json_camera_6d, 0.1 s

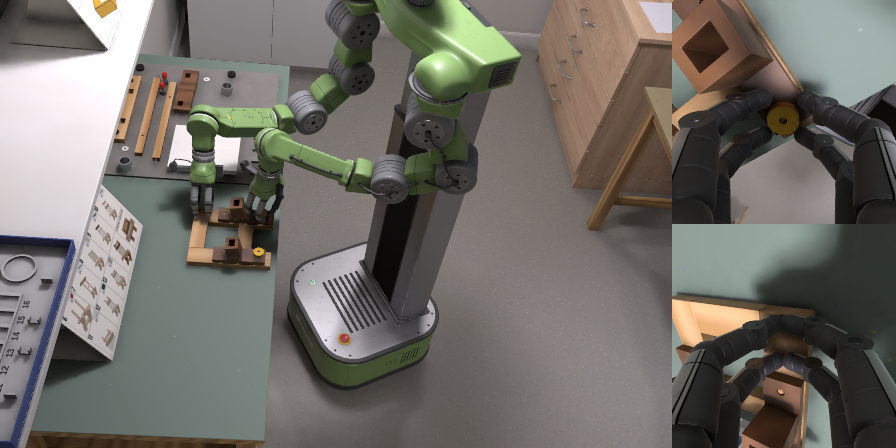R -368 -38 2032, -9 90 42, -4 -43 90, 0, tips 18 -8 146, 18 5 144, -18 5 144, -18 -7 146. L -202 -35 2026, -18 64 74, 59 -54 61, 20, tips 18 18 147, 18 -18 147, -18 -18 147, -18 18 147. Base. Camera 1579, 10 -65 -76
{"right": {"position": [-0.368, -0.038, 2.032], "rotation": [-0.995, -0.063, -0.075, -0.041, -0.429, 0.902], "gripper": 0.000, "thumb": [0.018, -0.008, 0.146], "index": [0.018, 0.005, 0.144], "middle": [-0.018, 0.005, 0.144], "ring": [-0.018, -0.007, 0.146]}, "left": {"position": [-0.202, -0.035, 2.026], "rotation": [-0.790, -0.546, 0.280, 0.585, -0.536, 0.609], "gripper": 0.020, "thumb": [0.018, 0.018, 0.147], "index": [0.018, -0.018, 0.147], "middle": [-0.018, -0.018, 0.147], "ring": [-0.018, 0.018, 0.147]}, "base": [0.000, 0.000, 0.000]}

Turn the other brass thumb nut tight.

{"right": {"position": [-0.368, -0.037, 2.035], "rotation": [-0.995, -0.062, -0.072, -0.039, -0.430, 0.902], "gripper": 0.000, "thumb": [0.018, -0.005, 0.144], "index": [0.018, 0.006, 0.145], "middle": [-0.018, 0.006, 0.144], "ring": [-0.018, -0.004, 0.144]}, "left": {"position": [-0.203, -0.035, 2.026], "rotation": [-0.791, -0.546, 0.278, 0.585, -0.539, 0.606], "gripper": 0.017, "thumb": [0.018, 0.016, 0.147], "index": [0.018, -0.017, 0.147], "middle": [-0.018, -0.017, 0.147], "ring": [-0.018, 0.017, 0.147]}, "base": [0.000, 0.000, 0.000]}
